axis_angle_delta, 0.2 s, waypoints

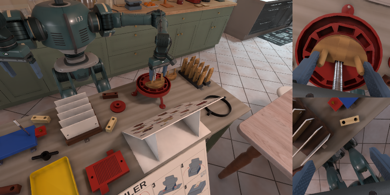R 326 -226 287, -1 1 -100, -51 -86 0, 98. L 456 355 174, 0 0 -100, 1 -100 0, 77. Base. Camera 987 -61 677, -58 39 -71, 50 86 6

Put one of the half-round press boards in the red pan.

right position: 0.0 0.0 0.0
left position: -0.1 0.1 -0.6; rotation: -0.64 0.77 0.02 0.8; gripper: 9.2
base: -0.1 0.0 0.0
